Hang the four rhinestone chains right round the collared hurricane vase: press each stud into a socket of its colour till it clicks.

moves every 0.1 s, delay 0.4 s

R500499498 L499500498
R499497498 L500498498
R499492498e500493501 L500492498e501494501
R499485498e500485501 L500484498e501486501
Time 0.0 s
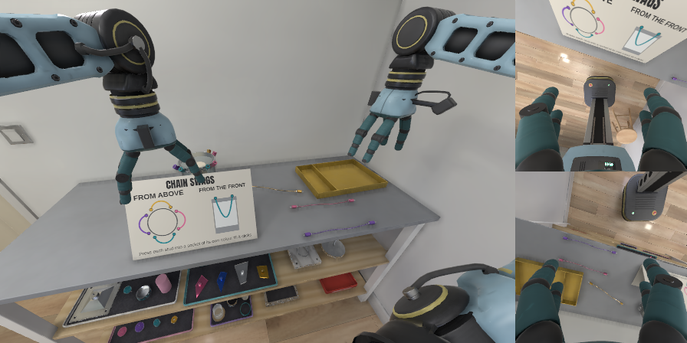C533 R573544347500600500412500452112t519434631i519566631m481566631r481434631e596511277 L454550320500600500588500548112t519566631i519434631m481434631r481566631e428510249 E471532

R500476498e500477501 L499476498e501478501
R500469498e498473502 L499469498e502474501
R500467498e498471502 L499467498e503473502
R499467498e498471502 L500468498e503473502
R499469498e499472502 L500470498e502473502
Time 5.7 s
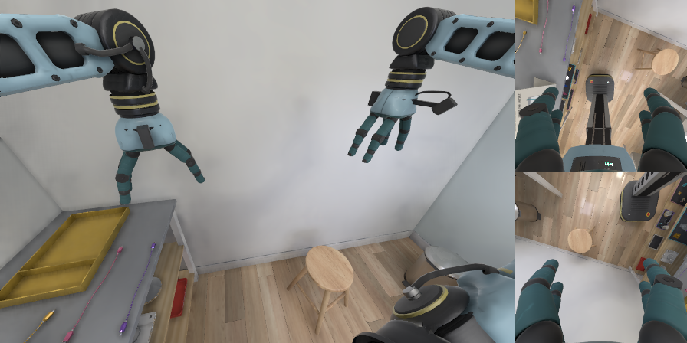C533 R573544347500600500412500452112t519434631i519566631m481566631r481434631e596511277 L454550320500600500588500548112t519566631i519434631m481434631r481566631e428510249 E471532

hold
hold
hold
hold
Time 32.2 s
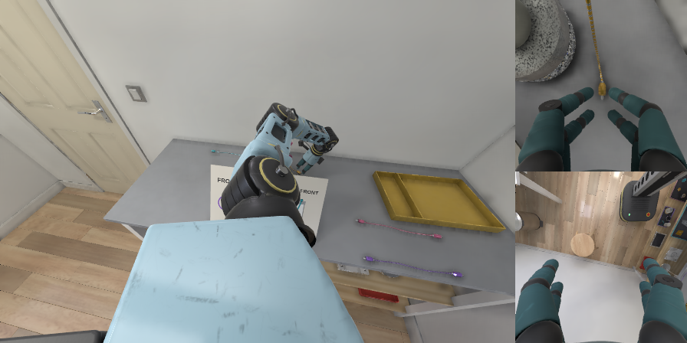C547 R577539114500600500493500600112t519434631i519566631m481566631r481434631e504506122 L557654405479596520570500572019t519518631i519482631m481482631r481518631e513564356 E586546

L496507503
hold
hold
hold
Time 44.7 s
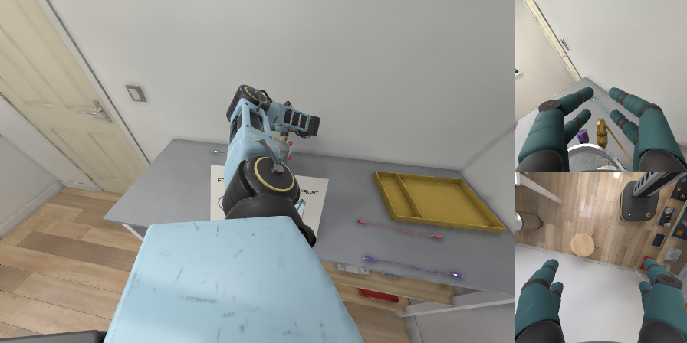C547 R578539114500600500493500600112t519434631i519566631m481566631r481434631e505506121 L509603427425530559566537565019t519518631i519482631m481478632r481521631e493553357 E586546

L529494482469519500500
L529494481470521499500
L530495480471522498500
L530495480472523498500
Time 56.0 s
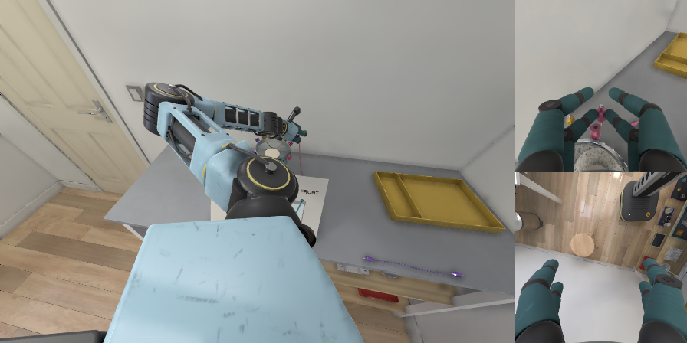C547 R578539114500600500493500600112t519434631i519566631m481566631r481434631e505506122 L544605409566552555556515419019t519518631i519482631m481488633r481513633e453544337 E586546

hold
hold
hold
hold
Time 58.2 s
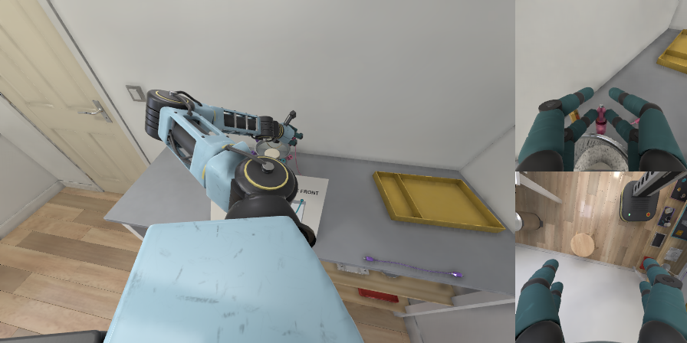C547 R578539114500600500493500600112t519434631i519566631m481566631r481434631e505506122 L542609410565552555557515419019t519518631i519482631m481488633r481513633e452547337 E586546

Lt500501500i500499500m500499500r500501500
Lt500504500i500496500m500498500r500503500
Lt500504500m500496499r500504499
Lt500501500i500498500
Lt500499500m500492499r500507499
Li500501500m500495499r500505499
Lm500497499r500503499
Lm500500499r500500499
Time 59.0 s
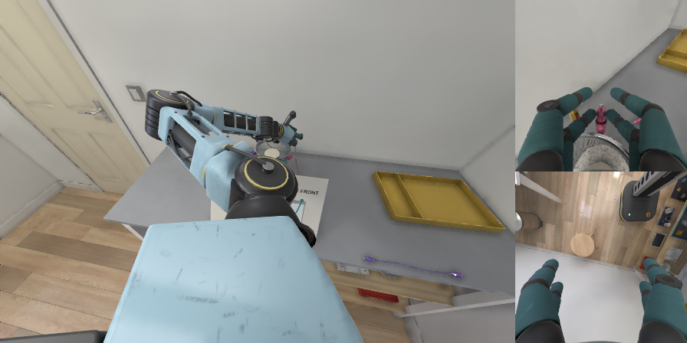C547 R578539114500600500493500600112t519434631i519566631m481566631r481434631e505506122 L542609410565552555557515419025t519521631i519480631m481485633r481516633e452547337 E586546

L500499500
L503496501
L506493503
L509490504
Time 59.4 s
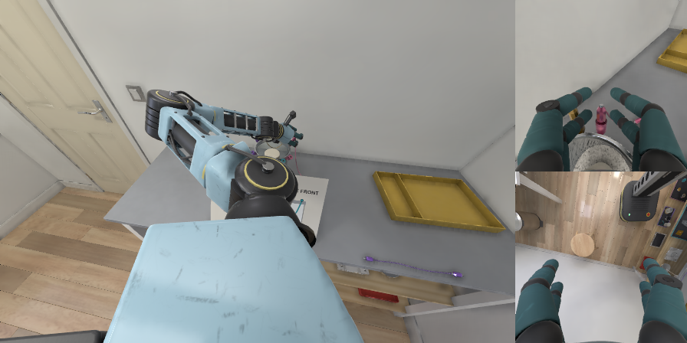C547 R578539114500600500493500600112t519434631i519566631m481566631r481434631e505506122 L542609410565552555557515419024t519520631i519480631m481479632r481521631e452547337 E586546

L510489504
L507492503
hold
hold
L500499500
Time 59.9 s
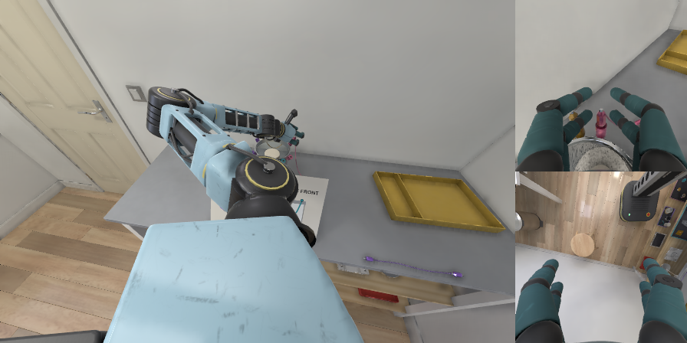C547 R578539114500600500493500600112t519434631i519566631m481566631r481434631e505506122 L543608411565552555557515419024t519520631i519480631m481480631r481521631e453546338 E586546

hold
hold
hold
hold
L500499499
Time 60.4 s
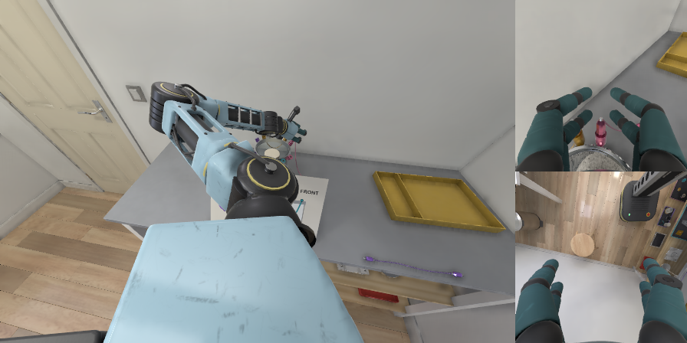C547 R578539114500600500493500600112t519434631i519566631m481566631r481434631e505506122 L545606412565552555557515419024t519520631i519480631m481480631r481520631e455544339 E586546

hold
hold
L500500499
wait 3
Lm500511499r500489499
hold
Lm500511499r500489499
Lm500509498r500491498
hold
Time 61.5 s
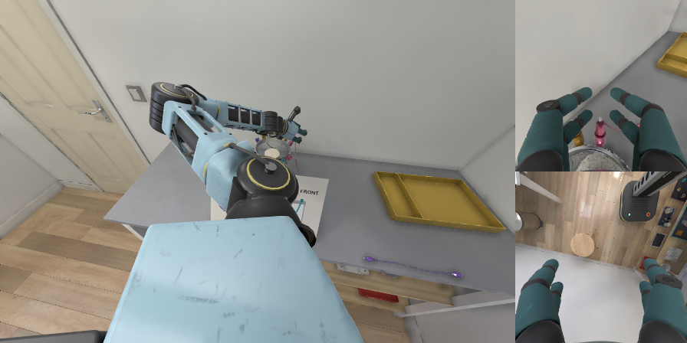C547 R578539114500600500493500600112t519434631i519566631m481566631r481434631e505506122 L545606412565552555557515419024t519520631i519480631m481480631r481520631e455544339 E586546

Lr500496499
hold
hold
hold
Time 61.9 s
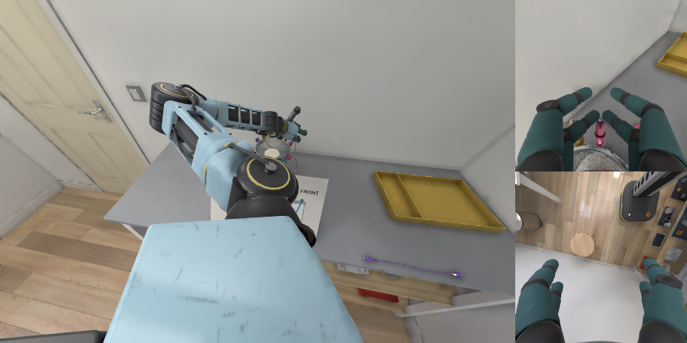C547 R578539114500600500493500600112t519434631i519566631m481566631r481434631e505506122 L545606412565552555557515419024t519520631i519480631m481492630r481508630e455544339 E586546

hold
L498502499
L497504499
L496506498
L495506498
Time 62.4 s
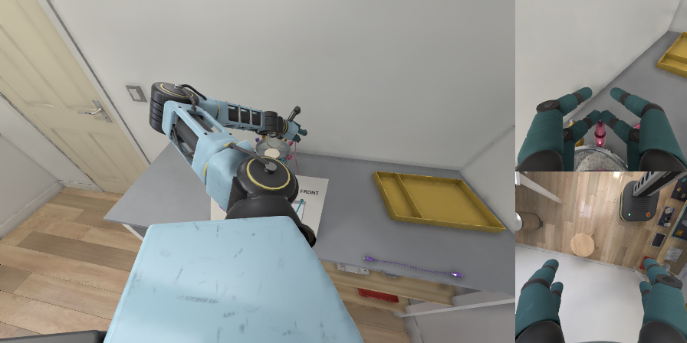C547 R578539114500600500493500600112t519434631i519566631m481566631r481434631e505506122 L545606412565552555557515419024t519520631i519480631m481493630r481507630e455544339 E586546

L495507498m500505498
L494508498m500509497r500496498
Lm500512496r500494498
Lm500514495r500492497
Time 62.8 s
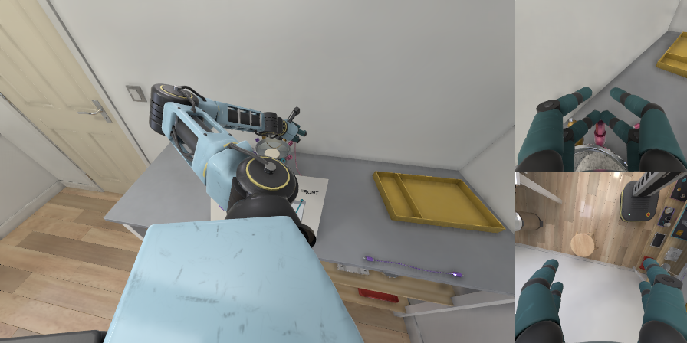C547 R578539114500600500493500600112t519434631i519566631m481566631r481434631e505506122 L545607412566552555557515419024t519520631i519480631m481493630r481507630e454545339 E586546

Lm500515493r500491496
Lm500516492r500489495
Lr500488494
hold
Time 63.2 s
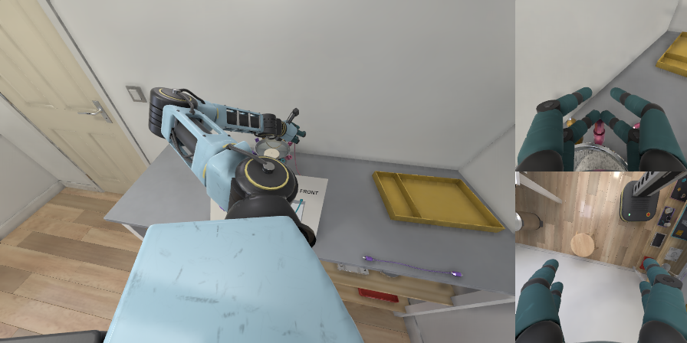C547 R578540114500600500493500600112t519434631i519566631m481566631r481434631e505506122 L544607411566551555556515419024t519520631i519480631m481491631r481506630e453547339 E586546

L496505500t500498500i500502500m500489500r500514501
L498503501m500487500r500517501
L502497502498499500500i500502500m500486500r500518501
L510485501496498499500m500493500r500506501
L517478497492494500500m500501500r500499500
L523475491486490500500r500496500
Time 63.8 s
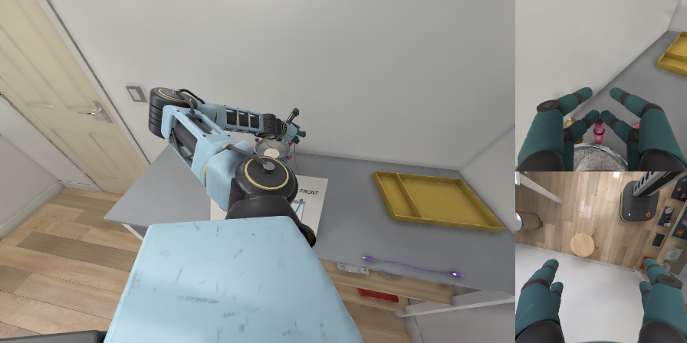C547 R578539114500600500493500600112t519434631i519566631m481566631r481434631e505506122 L544608411565552555556516419022t519519631i519481631m481487631r481510630e453547339 E586546

L527480486480485500500m500504500
L528488484476481499500
L526501485474477499500
L523515488474475500500
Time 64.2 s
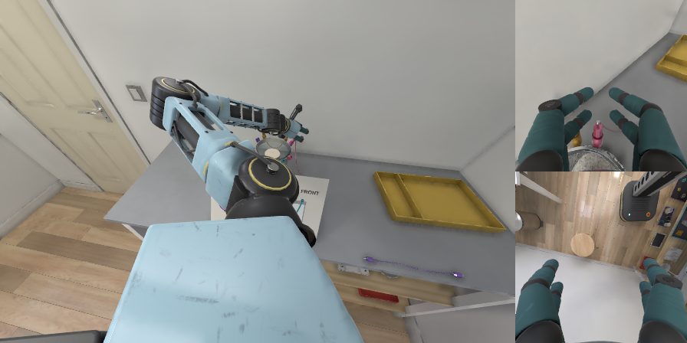C547 R578539114500600500493500600112t519434631i519566631m481566631r481434631e505506121 L548603411564554555559511420020t519518631i519482631m481479631r481520631e456542340 E586546

L521525491475474501500
L519531493476472501500
L518535492478471501500
L516538491480470502500
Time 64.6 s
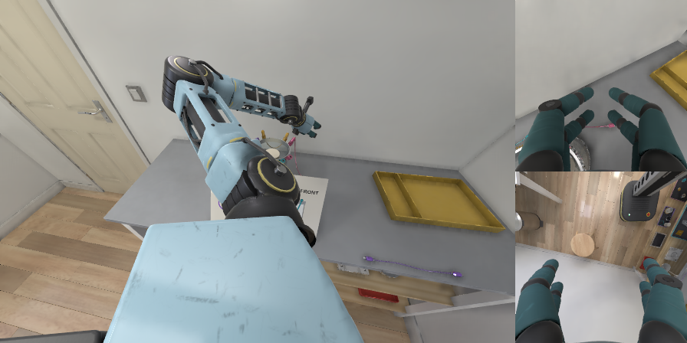C547 R578539114500600500493500600112t519434631i519566631m481566631r481434631e505506122 L556601407553568551575491435020t519518631i519482631m481482631r481518631e463534344 E586546

L514541489482469503500
L511544486483468504500
L509546484484468504500
L508547482486467505500
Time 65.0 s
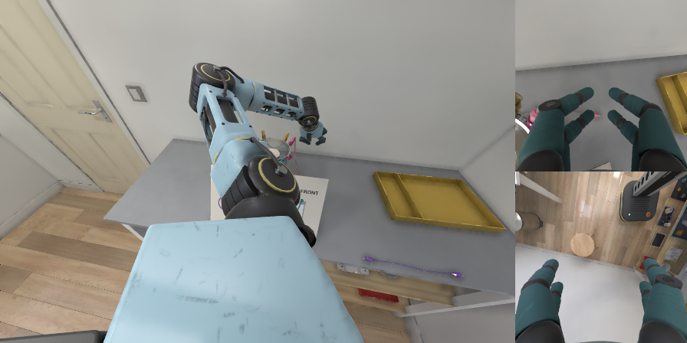C547 R578539114500600500493500600112t519434631i519566631m481566631r481434631e505506121 L562611404537582545591478465020t519518631i519482631m481482631r481518631e474539351 E586546

L508547481488466505500
L507547481489466506500
L507544481491466507500
L507540482492465508500
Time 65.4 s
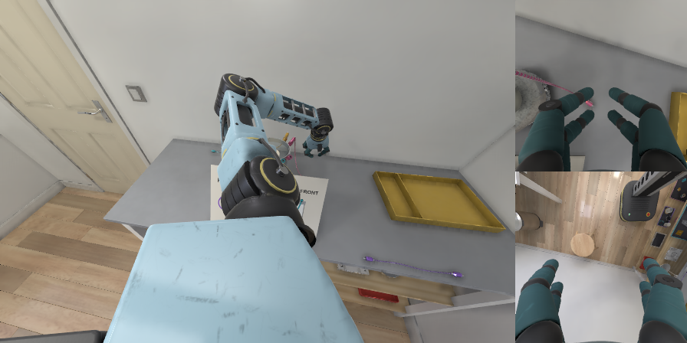C547 R578539114500600500493500600112t519434631i519566631m481566631r481434631e505506121 L565626400519591537598478504020t519518631i519482631m481482631r481518631e486546356 E586546

L506533483494466508500
L505525486496468508500
L503517489498473507500
L502510492499480506500
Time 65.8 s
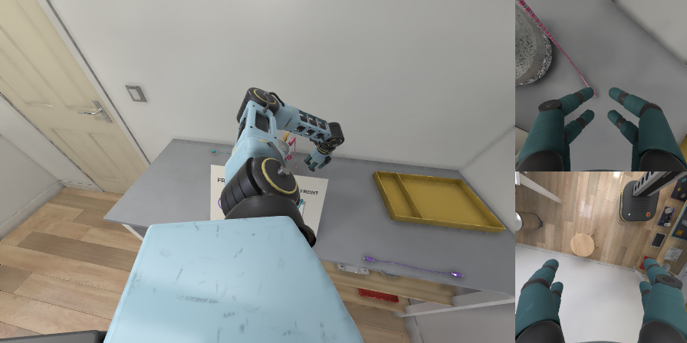C547 R578539114500600500493500600112t519434631i519566631m481566631r481434631e505506121 L567639395502595530592486538020t519518631i519482631m481482631r481518631e500554358 E586546

L501505495500487504500
L500502497
hold
hold
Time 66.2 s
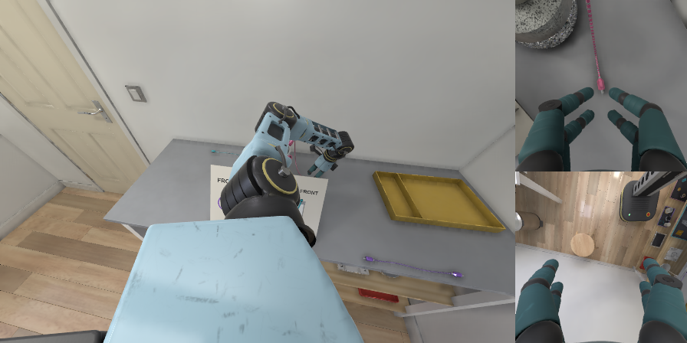C547 R577539114500600500493500600112t519434631i519566631m481566631r481434631e504506121 L568649390482596521571498571020t519518631i519482631m481482631r481518631e512563356 E586546

hold
L495504504497499497500
L490510509495497493500
L483518516491495488500
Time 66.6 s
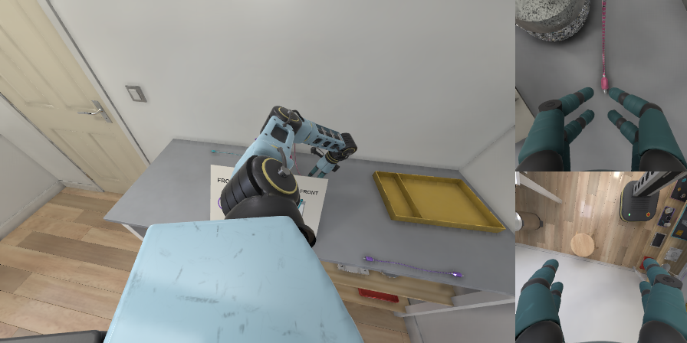C547 R577539114500600500493500600112t519434631i519566631m481566631r481434631e504506122 L569650389478596519564500576020t519518631i519482631m481482631r481518631e515565355 E586546

L478523521488494485500
L479523522489494486500
L483521519493495489500
L489517513496497493500
L493513507
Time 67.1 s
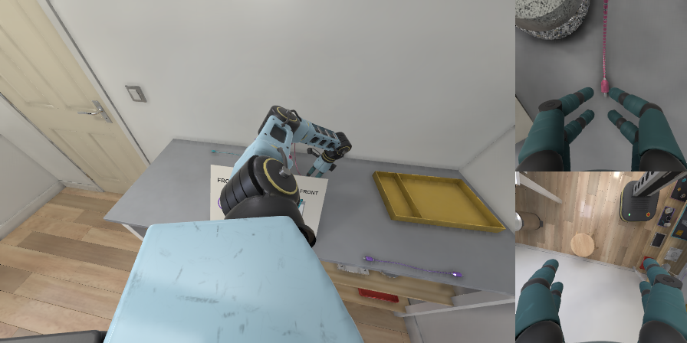C547 R577539114500600500493500600112t519434631i519566631m481566631r481434631e504506122 L566654391483598514562500578020t519518631i519482631m481482631r481518631e513565356 E586546

L496507503
hold
hold
L498500500
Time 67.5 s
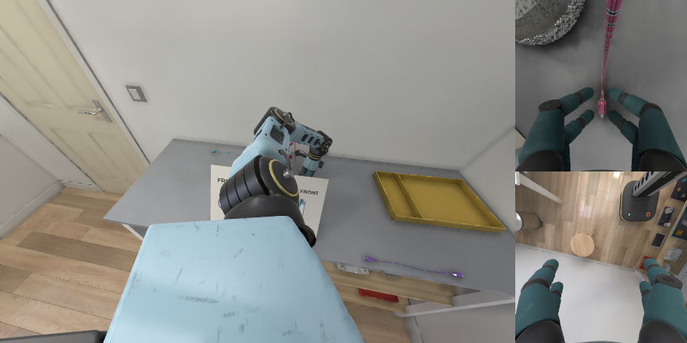C547 R577539114500600500493500600112t519434631i519566631m481566631r481434631e505506121 L562661397495600503558500582020t519518631i519482631m481482631r481518631e512567355 E586546

hold
hold
hold
hold
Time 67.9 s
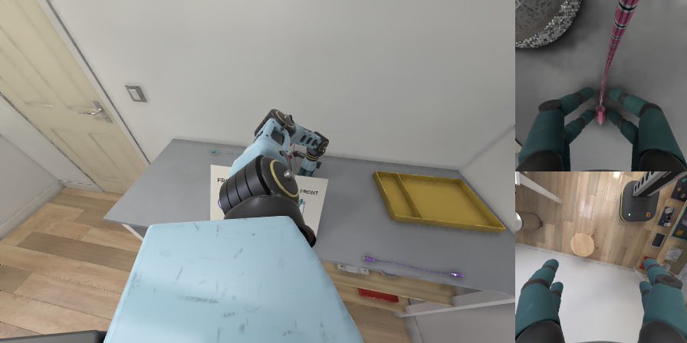C547 R577539114500600500493500600112t519434631i519566631m481566631r481434631e504506121 L561663398496600502558500582020t519518631i519482631m481482631r481518631e512568355 E586546

Lm500508500r500492500
L499499499
hold
Lm500506500r500493500
Lm500510498r500490499
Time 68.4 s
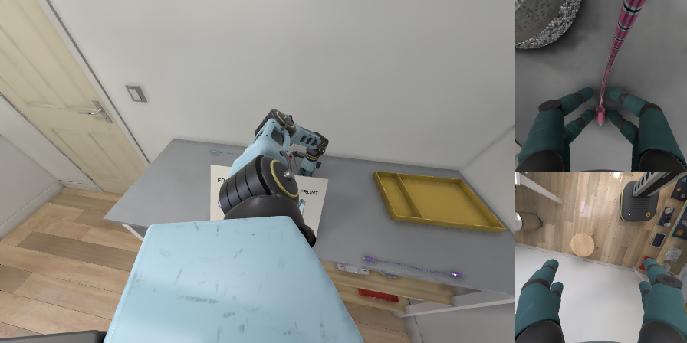C547 R577539114500600500493500600112t519434631i519566631m481566631r481434631e504506121 L560663398496600502558500582020t519518631i519482631m481483631r481517631e512568355 E586546

Lm500512497r500489498
Lm500514495r500486496
Lm500516493r500484493
Lm500517493
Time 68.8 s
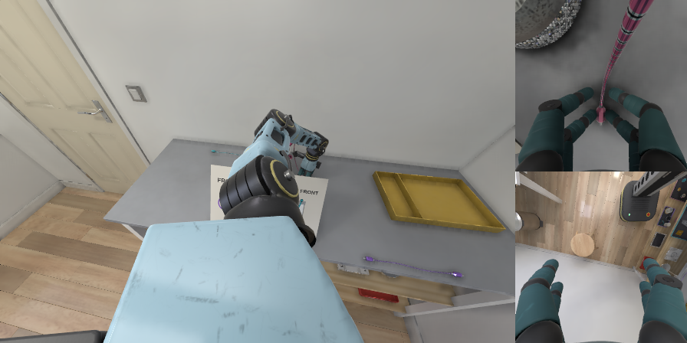C547 R577539114500600500493500600112t519434631i519566631m481566631r481434631e504506122 L561663398496600502558500582020t519518631i519482631m481487632r481513632e512568355 E586546

hold
hold
L501497499
L503493499
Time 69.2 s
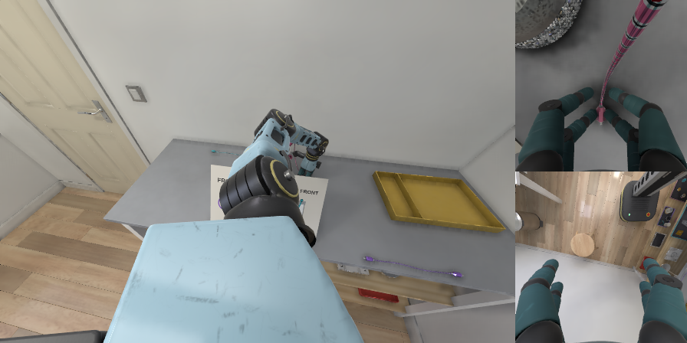C547 R577539114500600500493500600112t519434631i519566631m481566631r481434631e505506122 L561663398497600502558500582020t519518631i519482631m481487633r481512633e512568355 E586546

L507485499500499500500
L510475498500497499500
L513463496498491497500
L515452495496484496500
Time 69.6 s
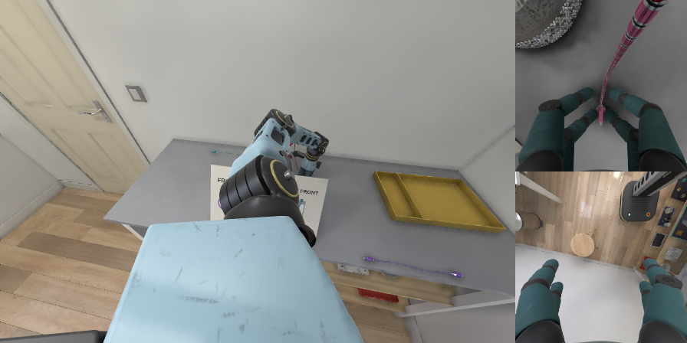C547 R577539114500600500493500600112t519434631i519566631m481566631r481434631e505506122 L561663398496600502558500582020t519518631i519482631m481487633r481512633e512568355 E586546

L516441493494476494500
L516434492492470493500
L514433491490466493500
L511436491489465493500
